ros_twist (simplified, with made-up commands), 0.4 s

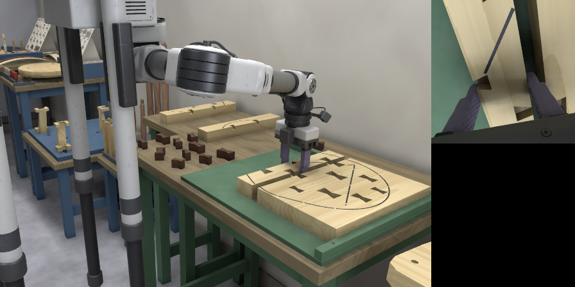R 532 -276 47, 0 1 -100, 0 -100 -1, 58. Base. Camera -272 -1023 485, 56 76 -33, 81 -59 0

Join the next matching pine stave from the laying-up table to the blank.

twist: {linear: {x: 0.002, y: 0.000, z: 0.000}, angular: {x: -0.02, y: -0.01, z: 0.01}}
gripper: {position: 0.073}
cmd_vel: {linear: {x: 0.000, y: 0.000}, angular: {z: 0.000}}
